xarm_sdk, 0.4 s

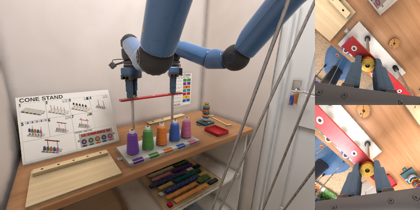R 594 -116 275, 0 0 -100, 85 -52 0, 28. L 592 118 275, 0 0 -100, 60 -80 0, 26. Base. Camera -116 417 424, 82 -51 -25, -52 -85 0
right.set_servo_cartesian([594.1, -115.7, 275.1, -179.9, -0.1, 58.5])
right.set_gripper_position(250)
left.set_servo_cartesian([592.5, 118.3, 275.1, 180.0, 0.0, 36.5])
left.set_gripper_position(235)
base.move(0.0, 0.0, 0.0)

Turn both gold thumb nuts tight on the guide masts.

right.set_servo_cartesian([594.4, -114.7, 276.7, -179.9, 0.0, 24.6])
right.set_gripper_position(341)
left.set_servo_cartesian([592.0, 118.5, 275.7, 180.0, 0.1, 2.6])
left.set_gripper_position(334)
base.move(0.0, -0.1, 0.0)
